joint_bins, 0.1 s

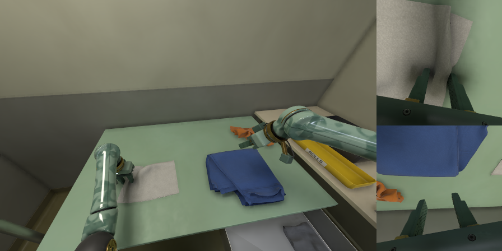R joints 66 75 -63 125 89 -76 51, 471 -303 1028, 49 19 -85, -37 93 0, 44. L joints 32 -7 11 82 43 -136 39, 501 238 814, 0 -7 -100, 5 100 -7, 33. Torso joints 357. Base. Head -8 38. Camera 144 -12 1406, 78 -11 -62, -14 -99 0

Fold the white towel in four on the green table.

128 128 128 128 128 128 128 102 128 128 128 128 128 128 128 76 128 128 128 128 128 128
